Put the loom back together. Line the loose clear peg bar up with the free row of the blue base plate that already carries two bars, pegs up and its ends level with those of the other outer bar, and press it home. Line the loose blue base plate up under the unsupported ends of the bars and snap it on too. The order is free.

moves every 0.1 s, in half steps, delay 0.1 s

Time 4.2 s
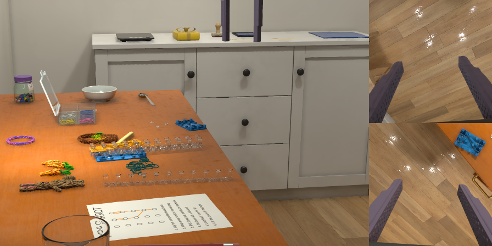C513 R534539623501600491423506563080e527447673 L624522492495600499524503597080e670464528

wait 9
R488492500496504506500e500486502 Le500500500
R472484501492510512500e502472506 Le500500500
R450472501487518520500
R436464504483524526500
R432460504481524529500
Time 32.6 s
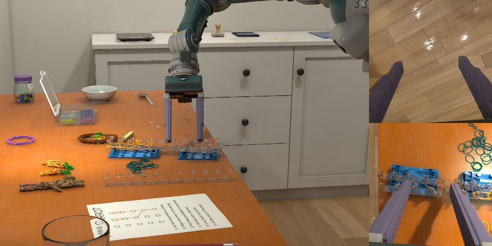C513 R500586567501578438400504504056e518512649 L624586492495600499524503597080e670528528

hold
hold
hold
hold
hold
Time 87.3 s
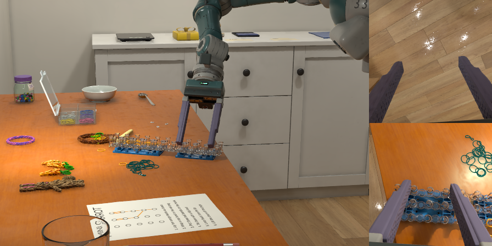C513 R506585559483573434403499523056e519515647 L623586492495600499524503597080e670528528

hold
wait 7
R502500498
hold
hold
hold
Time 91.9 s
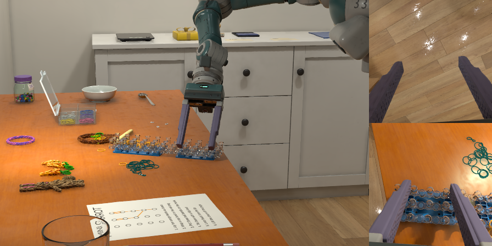C513 R506587558484570431402500522056e519517648 L623586492495600499524503597080e670528528

hold
hold
hold
R506526506
R508530506
hold
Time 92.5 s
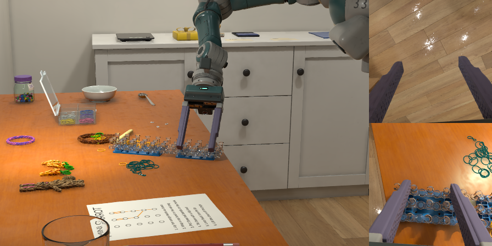C513 R506588558484570430402500522056e519518648 L623586492494600499524503597080e670528528

R508526508
hold
hold
R508528508
R508532508
R508532508
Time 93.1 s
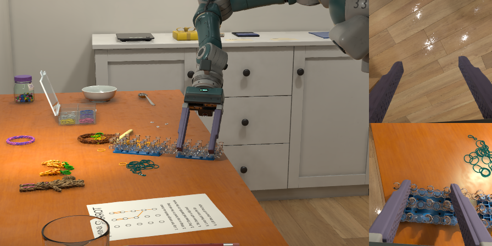C513 R506588558484570430402500522056e519518648 L623586492494600499524503597080e670528528

hold
hold
R504518504504500498500
R502506500500500500500
R500504500
hold
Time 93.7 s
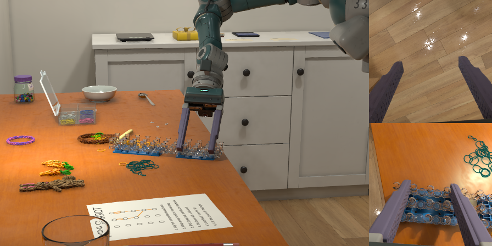C513 R506588558484569430402499522056e519519648 L623586492495600499524503597080e670529528

hold
hold
R500500500500500500500
hold
hold
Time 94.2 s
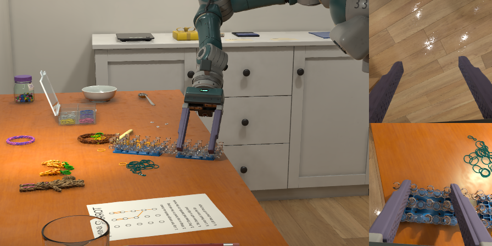C513 R506588558484569430402499522056e519519648 L624586492495600499524503597080e670528528

hold
R500500500500500500510
R500500500500500500503
hold
hold
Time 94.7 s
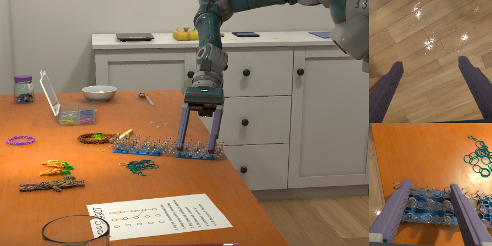C513 R506588558484569430402499522057e519519648 L624586492495600499524503597080e670528528

hold
hold
hold
hold
hold
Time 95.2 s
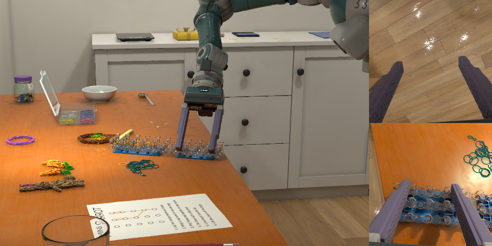C513 R506588558484569430402499522059e519519648 L624586492495600499524503597080e670528528

hold
hold
hold
R500498500
R500486500
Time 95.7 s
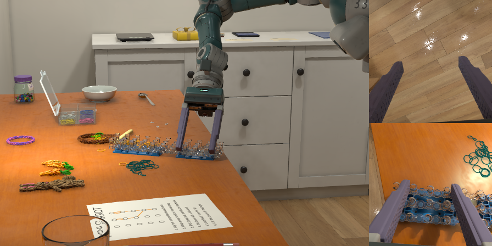C513 R506588558484569430402499522059e519519648 L624586492495600499524503597080e670528528

R498472500
R480466505504500500500
R458470511506500498500
R438482516508500498500
R428492518508500498500
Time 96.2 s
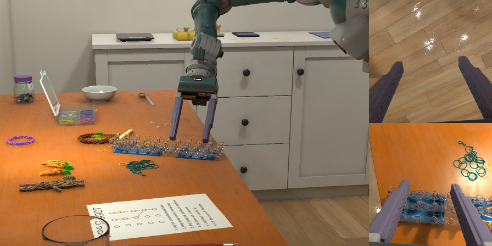C513 R501582559484571432402500522059e519514649 L624586492495600499524503597080e670528528

R422500518510502498500
R422500518510502498500
R430500516508500498500
R438502516506500498500
R454506511504500498500
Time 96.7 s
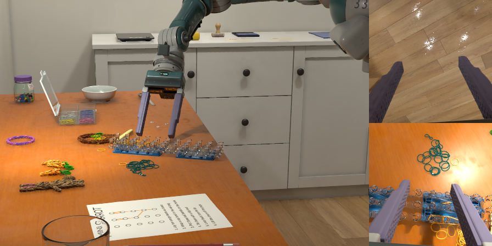C513 R483582564485576437403500523059e518512645 L624586492495600499524503597080e670528528

R470510507504500500500
R486508504
R494504502
R498500500500500500500
hold
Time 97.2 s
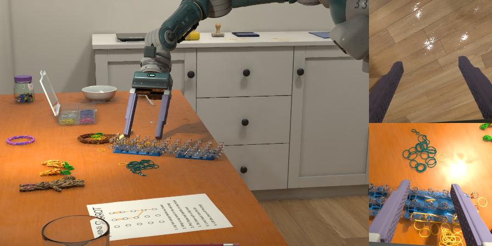C513 R478583565486578439403500523059e518515642 L624586492495600499524503597080e670528528

hold
hold
R500508500
R498516500
R498520498
R500516498
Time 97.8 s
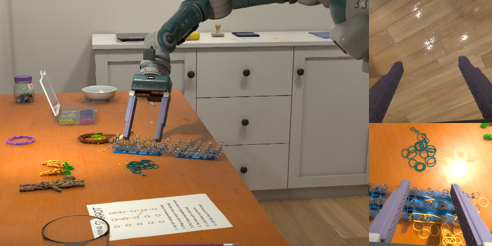C513 R477585565486578439403500523059e518516641 L624586492495600499524503597080e670528528

hold
R500504502
hold
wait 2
R500500500500502500488
hold
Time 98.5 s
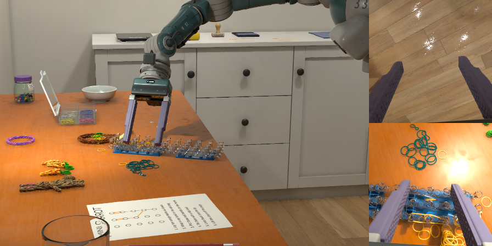C513 R477587565486578439403500523059e519517640 L624586492495600499524503597080e670528528

R500500500500500500500
hold
hold
hold
hold
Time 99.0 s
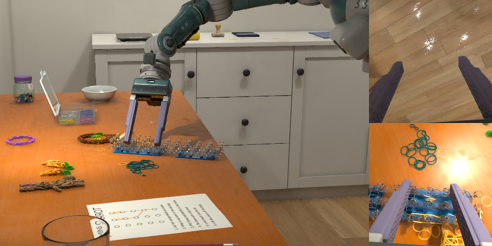C513 R477587565486578439403500523056e519517641 L624586492495600499524503597080e670528528

hold
hold
hold
hold
hold
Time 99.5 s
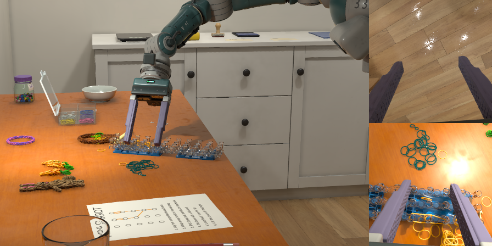C513 R477587565486578439403500523056e519517640 L624586492495600499524503597080e670528528

hold
R500504500
R502510500
R502516500
R504520502
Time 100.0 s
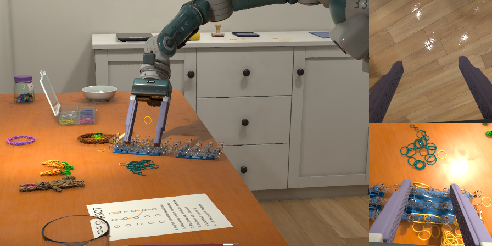C513 R477587565486577438403500523056e519517640 L623586492495600499524503597080e670528528

hold
hold
R506518504
hold
hold
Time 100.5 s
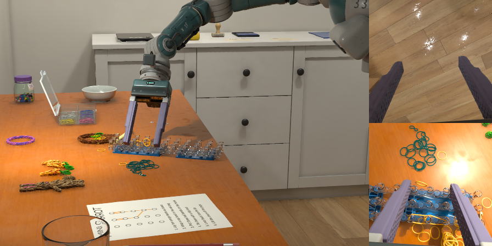C513 R477587564485576437403500523056e519518641 L623586492495600499524503597080e670528528

hold
hold
hold
R504512502502500500500
R502506500500500500500
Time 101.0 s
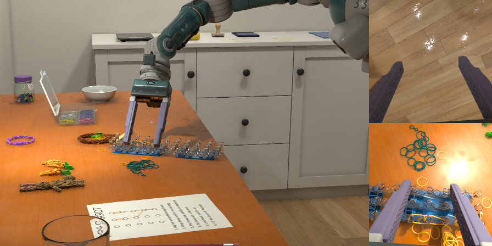C513 R477587564485576437403500523056e519518641 L623586492495600499524503597080e670528528

R500504500
hold
hold
hold
hold
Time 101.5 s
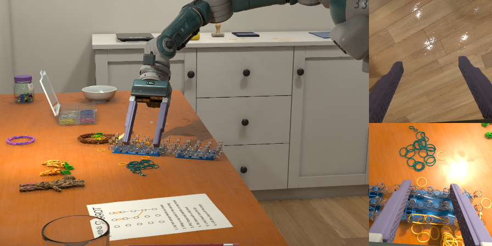C513 R477587564485576437403500523056e519518641 L623586492495600499524503597080e670528528

R502504500500500498510
R502504500500500498503
hold
R502504500502500500500
hold
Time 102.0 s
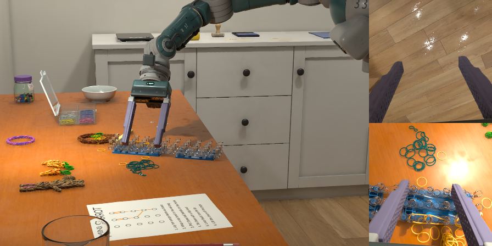C513 R477587564485576437403500523062e519518640 L624586492495600499524503597080e670528528

hold
hold
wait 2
R500482500
R500468500
R500472500
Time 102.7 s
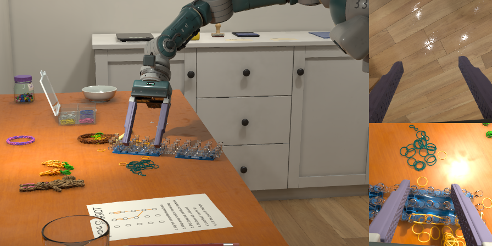C513 R477587564485577437403500523059e519518641 L624586492495600499524503597080e670528528

R500488502
hold
R500500500
hold
R502502496502502498465
R504502492508504498500
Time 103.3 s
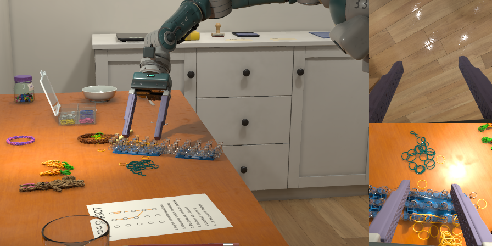C513 R477583564485577437403500523059e518516642 L624586492495600499524503597080e670528528

R504502484516506496500
R503502480522508493500
R505504478526508493500
R505504480524508493500
R506502484520508495500
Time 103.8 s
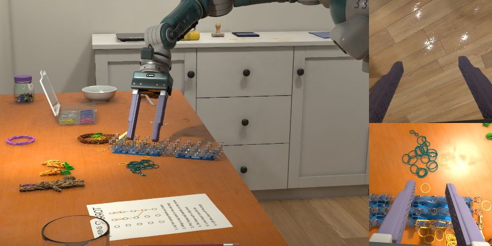C513 R478584561486585449404501528039e519513633 L624586492495600499524503597080e670528528

R504500488516508496500
R502500492510504498500
hold
R500502498502500500500
R500500500
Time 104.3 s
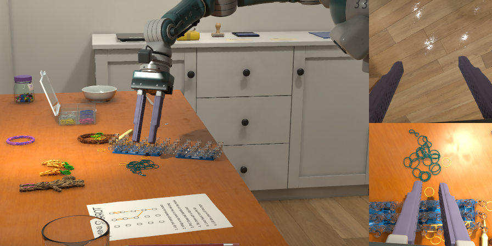C513 R479584558487590459405500532024e521513623 L624586492495600499524503597080e670528528

hold
R500502500
R500512500502500500500
R500522500504500498500
R500526500506500498500
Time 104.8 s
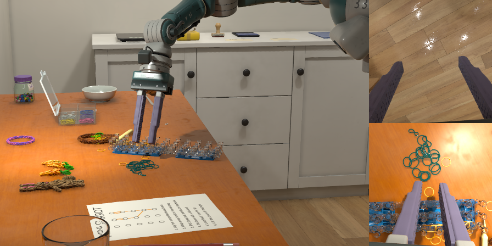C513 R479585558486591460405500532024e521513623 L624586492495600499524503597080e670528528

R500526500506500498500
R500524500
R502520500
R500514500
R500510500
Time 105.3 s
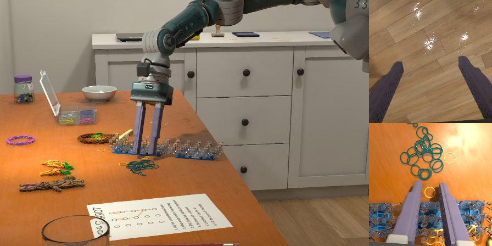C513 R479591558488592464405500532024e524518617 L624586492495600499524503597080e670528528

R498506500
R498504500
hold
hold
R502502500500500500497
hold
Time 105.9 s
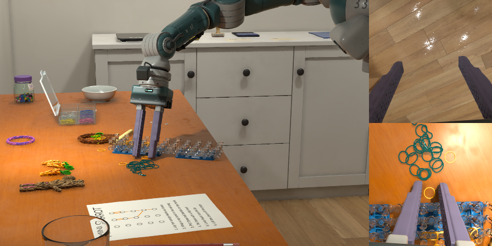C513 R479592558488592464405500532024e524519616 L624586492495600499524503597080e670528528

hold
hold
R502502498500500500497
hold
R502502498500500500497
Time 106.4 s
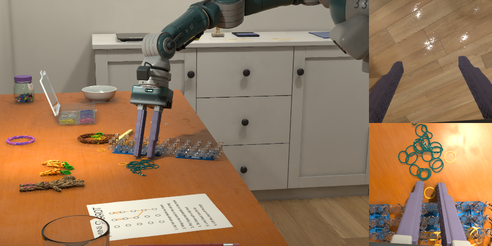C513 R479592558488592464405500532018e524519617 L623586492495600499524503597080e670528528

hold
R500502500500500500497
hold
R500502500500500500497
R500502500500500500494
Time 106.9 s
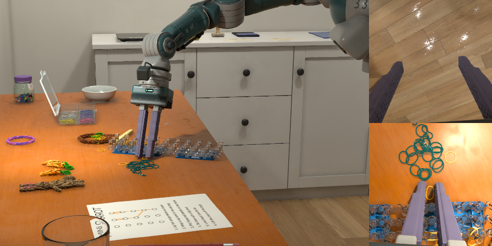C513 R479592558488592464405500532013e524519616 L624586492495600499524503597080e670528528

hold
R500502500500500500509
hold
hold
hold
R500502500
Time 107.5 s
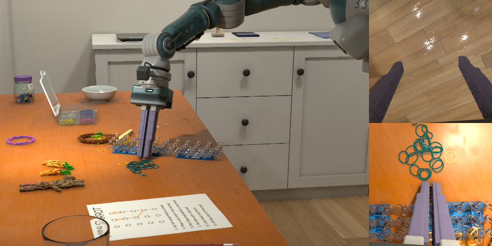C513 R479592558488592464405500532005e524519616 L624586492495600499524503597080e670528528

hold
hold
hold
R496498500
R496492500
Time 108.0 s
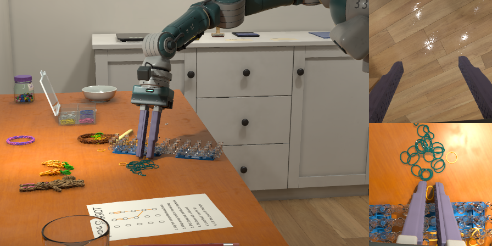C513 R479592558488592464405500532012e524519616 L624586492495600499524503597080e670528528

R500480500
R500472500
R498466502
R500464500
R500468500
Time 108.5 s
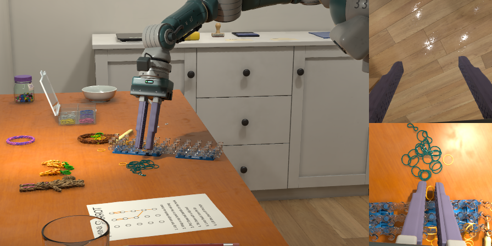C513 R479587558488592464405500533012e523515619 L624586492495600499524503597080e670528528

R502476500
R500486500
hold
hold
hold
hold
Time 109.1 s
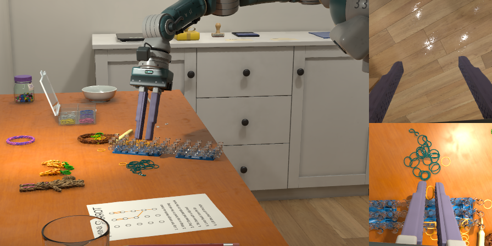C513 R479582558488592464405500532012e522512620 L624586492495600499524503597080e670528528

R494500506500506500500
R486500512500512500500
R477500523500522500500
R471502529500528500500
R467502533500532500500
R467502535500532500500
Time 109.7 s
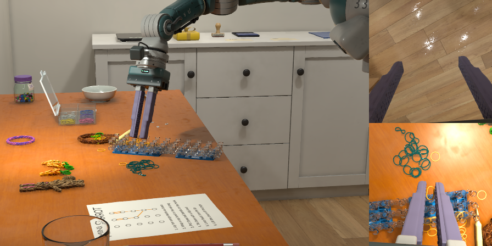C513 R475582562483592466410500544012e521512622 L624586492495600499524503597080e670528528

R467502535500532500500
R467502535500530500500e496492502
R471504527500526500500e502496500
R477502521500522502500
R488508512
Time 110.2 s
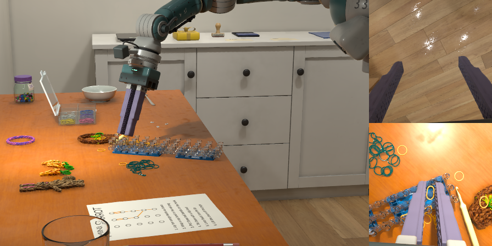C513 R467583570475592471424500565012e520511624 L624586492495600499524503597080e670529528

R494510506
hold
R500504500
hold
hold
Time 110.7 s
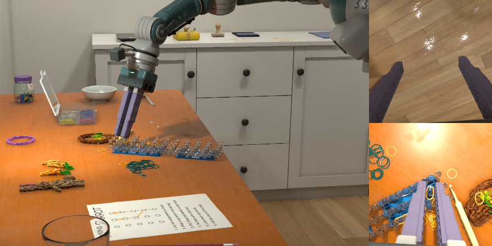C513 R466585571473592472428500569012e520512624 L624586492495600499524503597080e670528528

hold
hold
hold
hold
R500502500500502500510
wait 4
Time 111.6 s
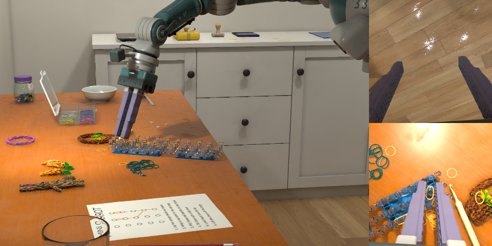C513 R466585571473592472429500570016e520512624 L624586492495600499524503597080e670528528

hold
hold
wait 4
R502490500498494500537
R508484502496488502500
R516484504492478504500
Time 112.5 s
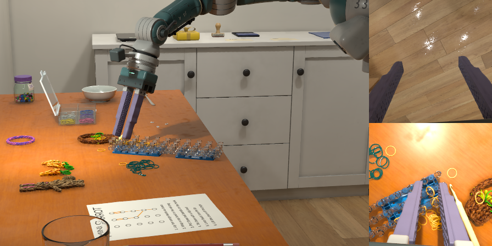C513 R466585571473592472428500569022e520511624 L624586492495600499524503597080e670528528

R526494507490470506500
R530500507486466506500
R532502505486464506500
R532500505486464506500
R532500505486464506500
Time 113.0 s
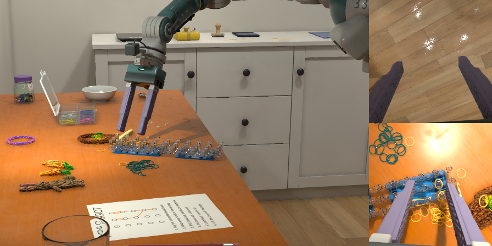C513 R471583573477588458414501550049e518509638 L624586492495600499524502597080e670528528

R530500507486468506500
R526498505488470506500
R522498503490476504500
R516500504494482502500
R510502502496490500500
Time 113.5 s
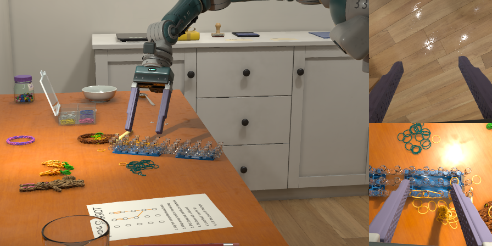C513 R478582574485582444403500526059e518511648 L624586492495600499524503597080e670528528

hold
hold
hold
R500504500498500502500
R500510500496500502500
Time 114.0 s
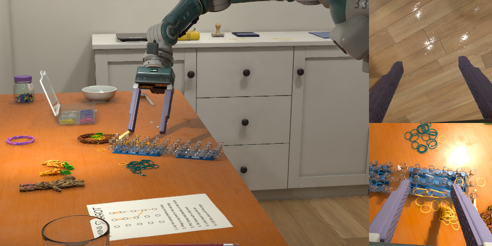C513 R479583574487581442402500522059e518512649 L624586492495600499524503597080e670528528

R500514500496500502500
R500514500
R500512500
R500510500
hold
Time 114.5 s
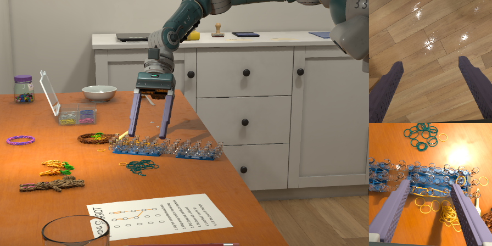C513 R479586574486579441402499522059e518513649 L624586492495600499524503597080e670528528

hold
hold
R500502500500500500487
hold
R500500500
hold
